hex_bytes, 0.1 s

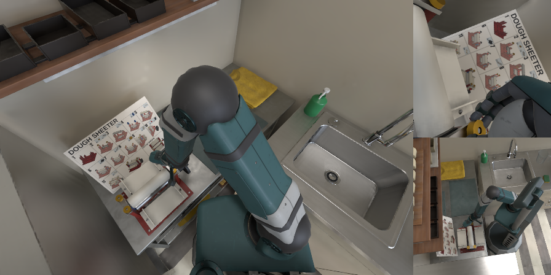R -189 738 330, 8 96 25, -95 0 31, 17, tips 15 30 124, 24 61 125, 6 64 125. Base. Camera 917, 0 85 53, 100 0 0

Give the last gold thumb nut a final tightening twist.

7FA80580382287C8ACF8780180B7F3800800800800800800800800800
